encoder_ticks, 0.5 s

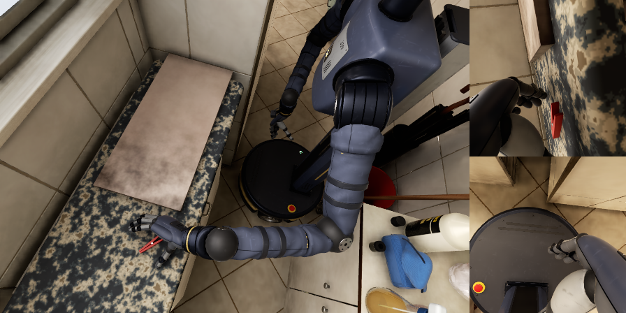R joints 8 33 -83 109 18 -68 111, 125 -31 618, -57 44 -70, 63 -31 -71, 96, tips 15 -12 123, 21 106 124, 4 106 125, -13 107 122, -28 104 102. L joints -21 41 38 103 -116 42 96, 462 603 914, 55 60 -58, -76 65 -5, 96, tips 15 12 123, 19 -104 125, 4 -98 125, -12 -103 122, -28 -94 107. Torso joints 699. Camera 295 610 1585, 2 -43 -90, -96 -26 10
2139,2427,1104,3287,2257,1270,3308,96,15,-12,123,21,106,124,4,106,125,-13,107,122,-28,104,102,1808,2511,2485,3221,731,2527,3144,96,15,12,123,19,-104,125,4,-98,125,-12,-103,122,-28,-94,107,699

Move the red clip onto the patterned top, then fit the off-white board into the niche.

2139,2427,1104,3287,2257,1270,3308,96,15,-12,123,21,106,124,4,106,125,-13,107,122,-28,104,102,1811,2524,2500,3239,724,2552,3171,96,15,12,123,22,-106,124,4,-106,125,-12,-107,121,-28,-104,102,699
